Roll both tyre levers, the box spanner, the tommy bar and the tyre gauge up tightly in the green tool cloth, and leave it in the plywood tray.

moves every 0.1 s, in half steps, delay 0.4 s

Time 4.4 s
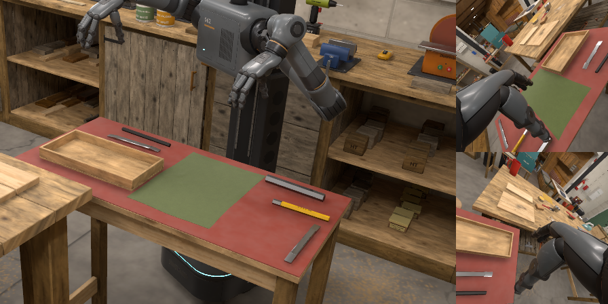C527 R418627667501600501422501437096t517487622i529606624m506607625r482607621e419605766 L528645623500600500578499562096t517513622i529394623m506393625r482393621e596662673

hold
R500494500 L500494500
R500482500e500482500 L500482500e500482500
R500466500e498466501 L500466500e501466502
R500454503e500456500 L501454502e500456500
R500446503e502452499 L500446503e498452494
R500448500e502452499 L498448501e499454496
R500456500e500456500 L500456500e500456500
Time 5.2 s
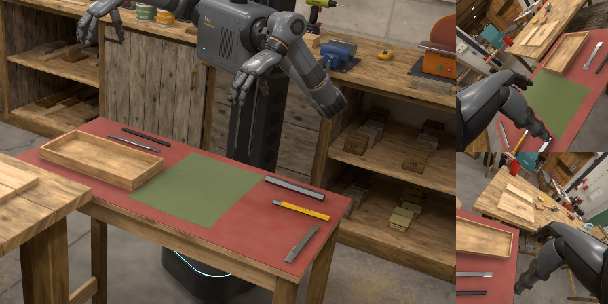C527 R418624667501600501422501437096t517487622i529606624m506607625r482607621e419604766 L528642623500600500578499562096t517513622i529394623m506393625r482393621e596660673

R500460500e500458500 L500460500e501458502
R500460500e500458500 L500460500e501460502
R500464500e498462501 L500464500e500462503
R500476500e497470503 L500476500e502470509
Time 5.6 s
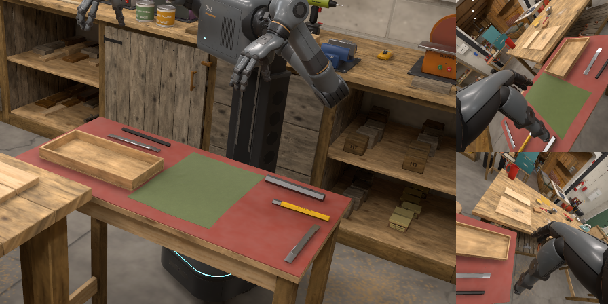C527 R418613667501600501422501437096t517487622i529606624m506607625r482607621e419593766 L528631623501600500578499562096t517513622i529394623m506393625r482393621e596650672

hold
hold
L500500500
hold
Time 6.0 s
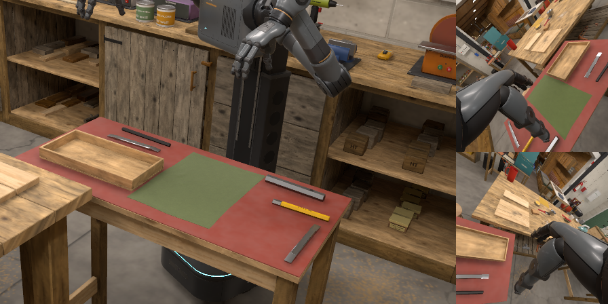C527 R418605667501600501422501437096t517487622i529606624m506607625r482607621e419584766 L528622623500600500578500562096t517513622i529394623m506393625r482393621e596641672

hold
B500500502
B500500510
B501500525
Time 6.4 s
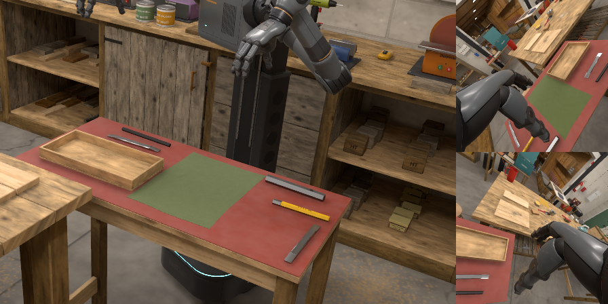C527 R418605667501600501422501437096t517487622i529606624m506607625r482607621e419583766 L528622623501600500578499562096t517513622i529394623m506393625r482393621e596639673

L503500500 B502500541
R506498498 L506500498 B503500554
R507498496 B503500564
L504500499 B503500570
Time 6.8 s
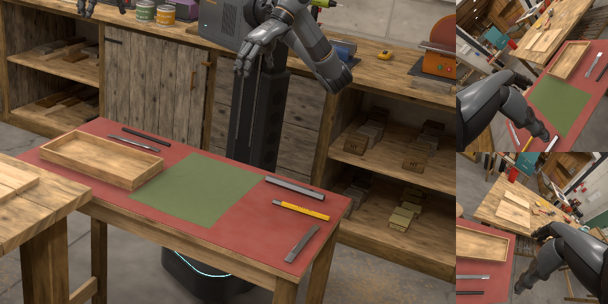C527 R420605666501600501423501436096t517487622i529606624m506607625r482607621e419583765 L531622623501600500577499564096t517513622i529394623m506393625r482393621e597639674

B504500572
B504500571
B503500567
B502500560
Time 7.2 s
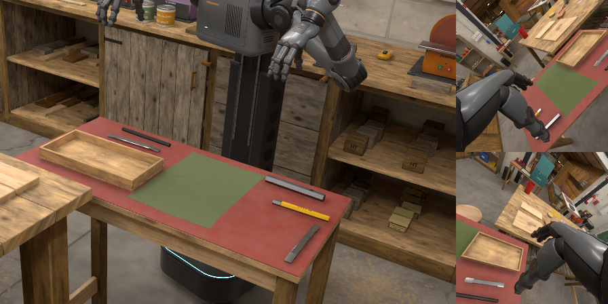C527 R440605647501600501435501424096t517487622i529606624m506607625r482607621e421583748 L556622624501600500565499576096t517513622i529394623m506393625r482393621e611639684

B502500549
B502500535
R496500501 L496498501 B501500520
R493500501 B503500506
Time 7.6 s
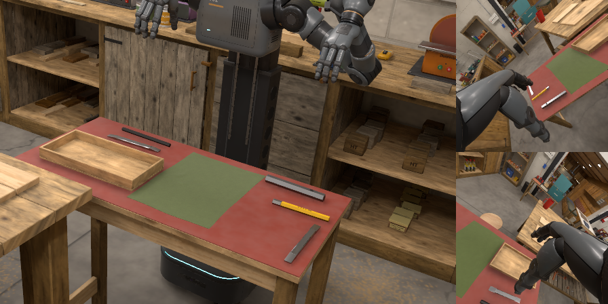C527 R467605630500600501453501412096t517487622i529606623m506607625r482607621e428583724 L586622632500600501548499588096t517513622i529394623m506393625r482393621e627639702

R491500502 L492498499 B512500499
B526500497
L496502493 B539500499
B550500500
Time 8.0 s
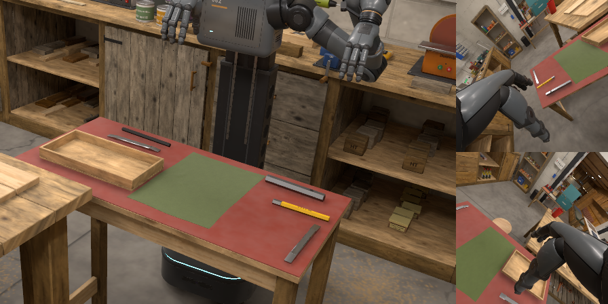C527 R481605625500600501461501408096t517487622i529606624m506607625r482607621e434583712 L599622637500600500540500592096t517513622i529394623m506393625r482393621e634639714

B556500500
L499502496 B558500500
B555500500
B548500500
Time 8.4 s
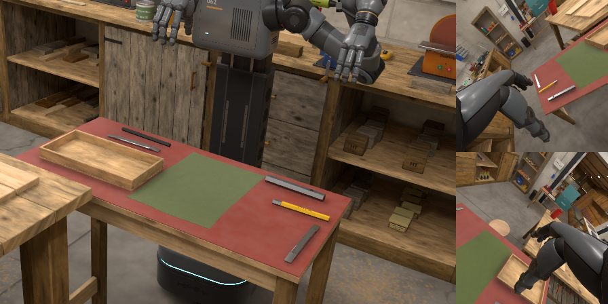C527 R475604614500600501461501408096t517487622i529606624m506607625r482607621e430583703 L593622626500600500540500592096t517513622i529394623m506393625r482393621e630639704

B536500500
B523500500
hold
hold
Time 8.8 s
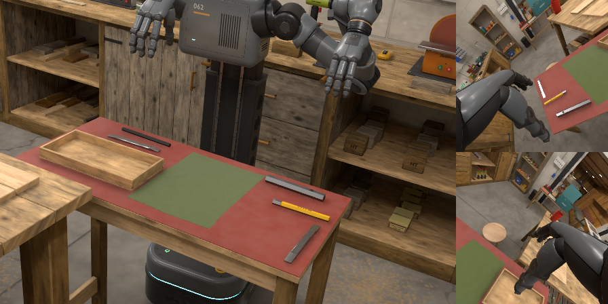C527 R464605590500600501461501408096t517487622i529606623m506607625r482607621e420583681 L582622602500600501540499592096t517513622i529394623m506393625r482393621e620639681

hold
hold
hold
hold
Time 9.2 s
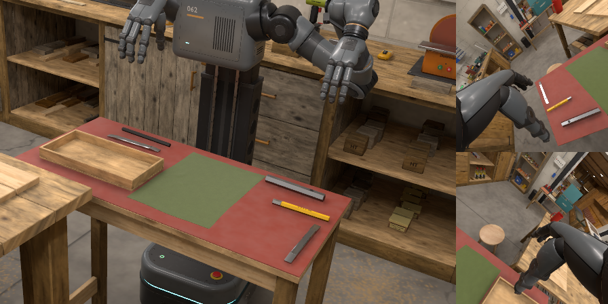C527 R461605582500600502461502408096t517487622i529606623m506607625r482607621e415583671 L579623594500600501540499592096t517513622i529394623m506393625r482393621e616639671

Lm500502500
Lm500519499r501511502
Lm500544486r504542495
R501498502 Li500501500m500556464r505563468
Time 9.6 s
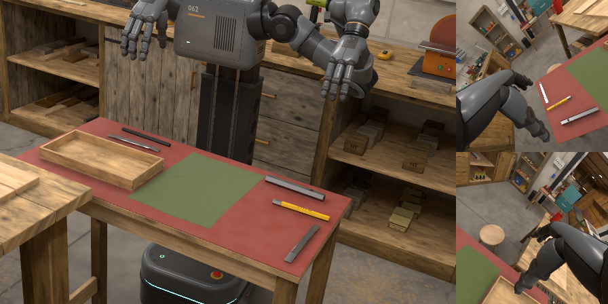C527 R461605583500600501461501408096t517487622i529606623m506607625r482607621e416583671 L579622595500600500540499592096t517513622i529394623m506393625r482393621e616639671

Lm500543457r504553450
Lm500519468r501525456
Lm500505486
Lm500501494r500501493
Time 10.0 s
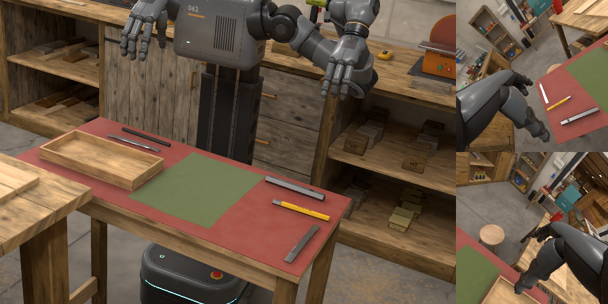C527 R461604584500600501461501408096t517487622i529606623m506607625r482607621e416583671 L579622595500600500540500592086t517513622i529394624m506426618r485421621e616639671

Lm500500495r500500495
Rm500498500 Lr500499496
Rm500481499r501490501 Lm500500498
Rm500456486r504458495
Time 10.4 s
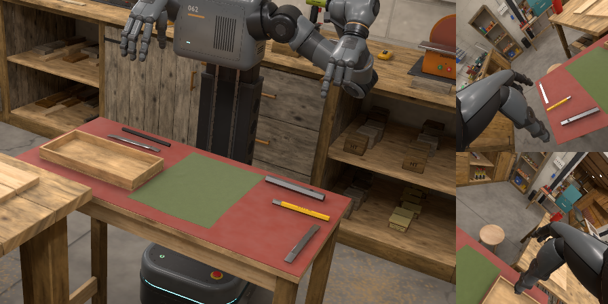C527 R461604583500600501461501408096t517487622i529606623m506607625r482607621e416583671 L579622595500600501540499592071t517513622i529395624m506456579r487460571e616639671

Ri500499500m500444464r505437468
Rm500457457r504448448
Rm500481468r501475453
Rm500495486
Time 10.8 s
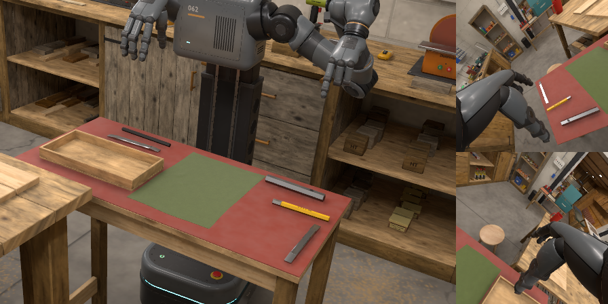C527 R461604583500600501461501408096t517487622i529606623m506595624r483601622e416583671 L579622595500600501540499592071t517513622i529395624m506456575r487460567e616639671

Rm500498494r500500492
Rm500500495
R500500500
R506504501499500496500
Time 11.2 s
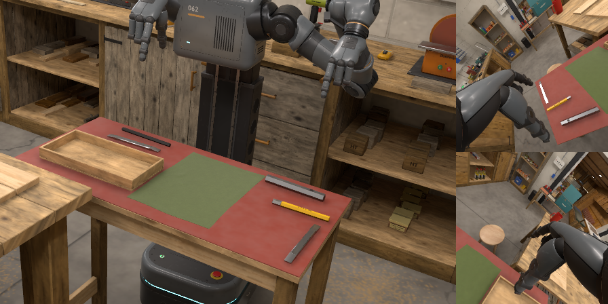C527 R461604583500600501461501408071t517487622i529605624m506544581r487540571e416583671 L579622595500600500540499592071t517513622i529395624m506456575r487460567e616639671

R516508497495500488500
R525514495495500481500e493512501
R536518496495500473500e490514503
R549520496493502464500e487524503
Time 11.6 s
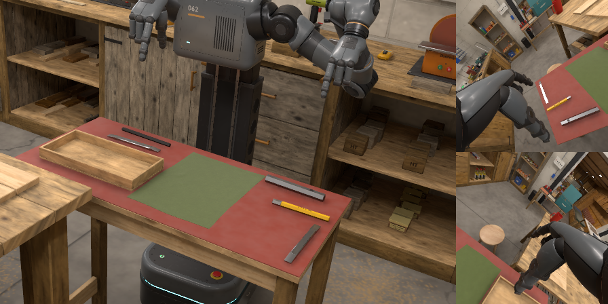C527 R462604583501600501461501408071t517487622i529605624m506544575r487540567e416583671 L579622595500600500540499592071t517513622i529395624m506456575r487460567e616639671

R558520498493504454500e484532503
R567518502495506444500e481536505
R572514505497508434500e481540505
R576506510501510426500e476542512
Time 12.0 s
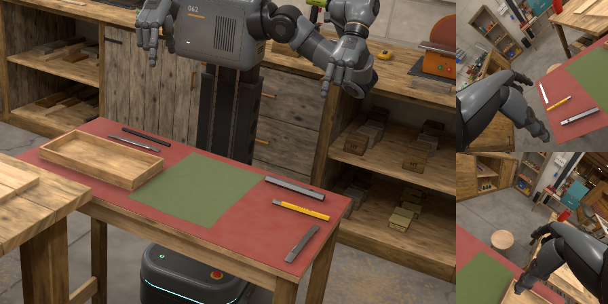C527 R469608582517598497461504408071t517487622i529605624m506544575r487540567e414585671 L579622595500600501540499592071t517513622i529395624m506456575r487460567e616639671

R577494517506514417500e478550511
R572480524513516409500e475556513
R563466526519518398500e476556518
R547456526528522390500e475562523
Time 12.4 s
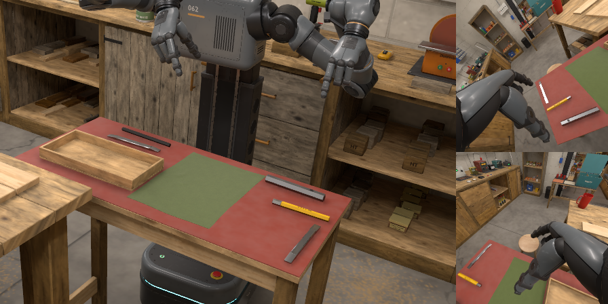C527 R485611582557582491460518410071t517487622i529605624m506544575r487540567e411592672 L579622595500600501540499592071t517513622i529395624m506456575r487460567e616639671

R526446525537522386500e476566528
R502440522546522381500e477562529
R476442515554522377500e478564534
R450450508560522372500e481570539
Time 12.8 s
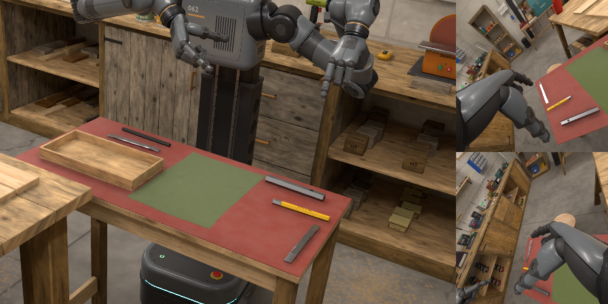C527 R500605586592536487470547417071t517487622i529605624m506544575r487540567e406603675 L579622595500600501540499592071t517513622i529395624m506456575r487460567e616639671

R425464500563520369500e483568543
R404484494567518368500
R387512490570518366500
R379538492569520364500e492566553
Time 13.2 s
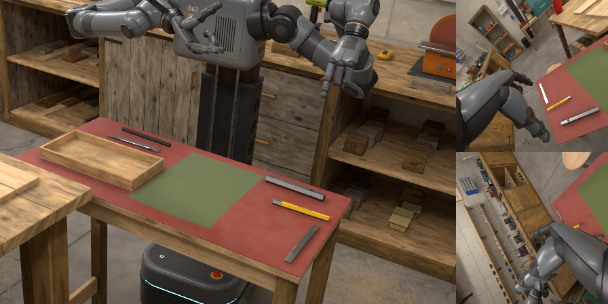C527 R500588590579451464525580445071t517487622i529605624m506544575r487540567e401616681 L579622595500600501540499592071t517513622i529395624m506456575r487460567e616639671

R374568496566522364500e493560558
R379592505562524368500e496554558
R388614515560528369500e497552559
R399630529557534375500e499546558
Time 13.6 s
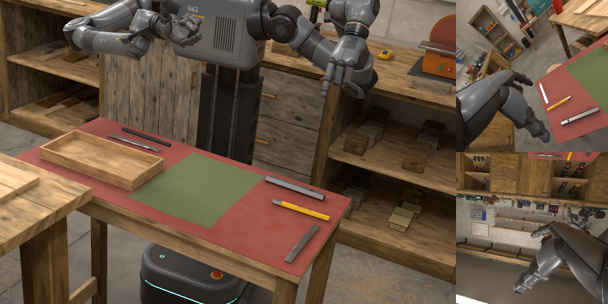C527 R475586587506435424586542471071t517487622i529605624m506544575r487540567e397630691 L579622595500600501540499592071t517513622i529395624m506456575r487460567e616639671

R414638543553538383500e501540557
R431642558548542392500e502536556
R444642570546548402500e504530554
R457632580544550412500e505526550
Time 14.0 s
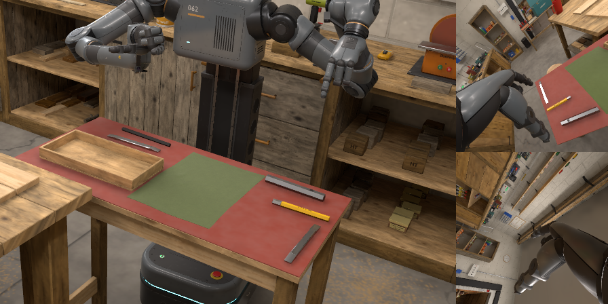C527 R448610589453500412583467455071t517487622i529605624m506544575r487540567e396641704 L579622595500600501540499592071t517513622i529395624m506456575r487460567e616639671

R471622587541550421500e506522547
R481610589539550434500e506518545
R486596590535548445500e506514542
R492580587533546455500e505512535
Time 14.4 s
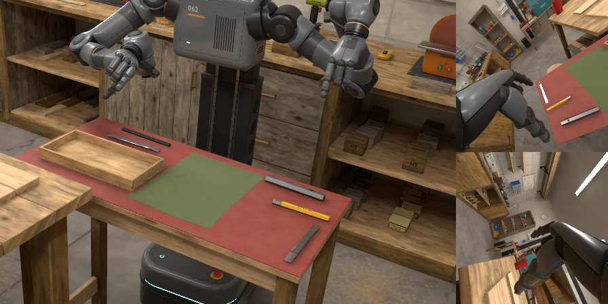C527 R434643603455566440523444421071t517487622i529605624m506544575r487540567e396649717 L579622595500600500540499592071t517513622i529395624m506456575r487460567e616639671

R495566582530542464500e506510529
R499554574528536471500e503506526
R501542564523530478500e504504520
R501532551518524485500e504504517
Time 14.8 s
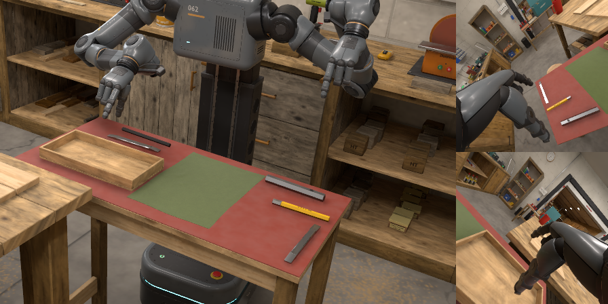C527 R431666624480594474469468410071t517487622i529605624m506544575r487540567e397653728 L579622595500600501540499592071t517513622i529395624m506456575r487460567e616639671

R502522537512518490500e503504513
R502514524508512494500e502502506
hold
R500500503
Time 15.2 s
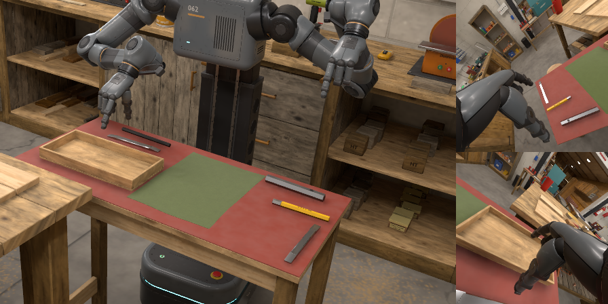C527 R432677640496600495443493418071t517487622i529605624m506544575r487540567e398654734 L579622595500600501540499592071t517513622i529395624m506456575r487460567e616639671

R500500500502500499500
hold
hold
R512510514t500505502i499490502 L497516490500488500500t500495502i499510502e509490514
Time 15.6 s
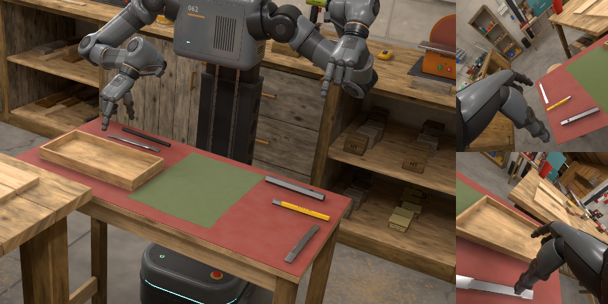C527 R432680645500600499437499423071t517487622i529605624m506544575r487540567e398655736 L579622595500600501540499592071t517513622i529395624m506456575r487460567e616639671

R527524532t500511502i499484500 L492534475500474500500t500489502i498516500e518482524
R541540549t500511501i499485498 L489556459500458500500i499515498e514484520
R549552558t500511500i499488492 L485572445498446501500t500489500i499512492e507488505
R541552546t500509496i499489486 L483582436498440501500t500490496i499511486
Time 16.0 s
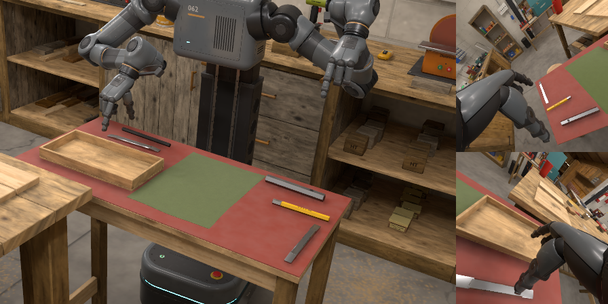C527 R433680645500600500437500423071t517487622i529605624m506544575r487540567e398655736 L579622595500600500539500592071t517513622i529395624m506456575r487460567e616639671

R524542529t500512489i499489487 L482586434498438501500t500490491i499511487
R510524512t500513485i499490492 L482588434497436500500t500488485i499510492
R503508503t500511488i499490498 L483586433497434500500t500489487i499510497
Rt500510493i500495499 L483586433497436500500t500490492i499505500
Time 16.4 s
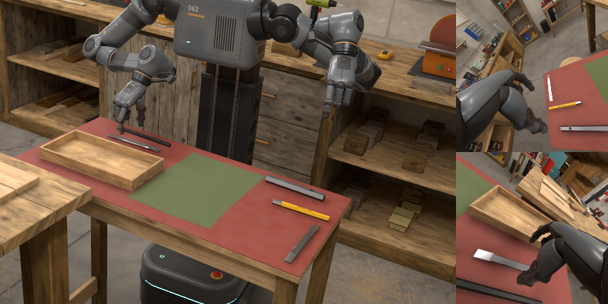C527 R442689656500600500437500422047t517501623i527585620m506544575r487540567e401657743 L577636585500600501506499600047t517500624i527416620m506456575r487460567e619635674

Rt500508498i500498500 L483586433498436501500t500490497i500504500
Rt500503498i499495498m500500499r500500499 L485586435498434501500t500497499i499505499m500500499r500500499
Rt500499500i500498500m500499500 L483586436498434501500i500501500m500500501
Rt500502500 L482586434498436501500t500498500m500500501
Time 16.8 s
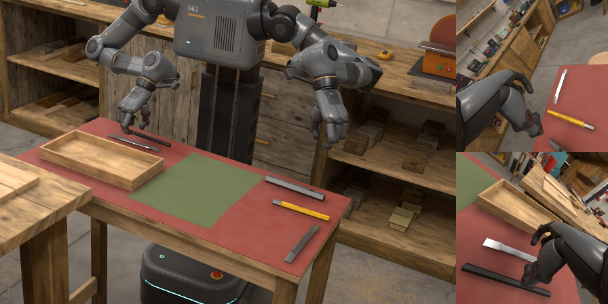C527 R444694658500600500437500423025t517516609i526571609m506544575r487540567e402658747 L573655571500600501459499591025t517485609i526429609m506456575r487460567e617632665

R500500500m500500501 L479586434499440498500t500499500i500499500
Rt501504499i500496499m500500499r500500499 L479582434499450498500t501495499i500505498m500500498r500500499
Rt500501500i500501500m500501500r500500501 L479574434499462498500t500499500i500499500m500500499r500500501
Rt500501500r500500501 L484556446498478501500t500499500i500499500r500500501
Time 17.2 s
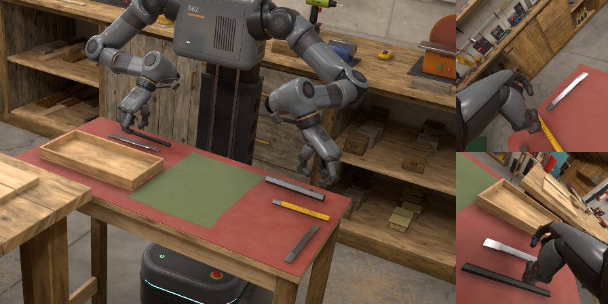C527 R444694658500600500437500423019t517520607i526567608m506544574r487540566e402658747 L570674557499600501421499562019t517480607i526433609m506456575r487460566e604638649

Rm500500501 L488534463i500497501m500500501
L496516483
L499504496499500498500
hold
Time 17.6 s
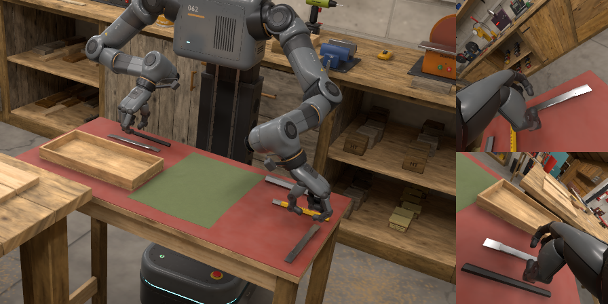C527 R444694658500600500437500423015t518524607i526567608m506544574r487540566e402658746 L566691543500600501405500532015t518476607i526433608m506456574r487460566e582644635

hold
hold
R496516495 L500514497
R495532491501498502500 L502530493500500503500
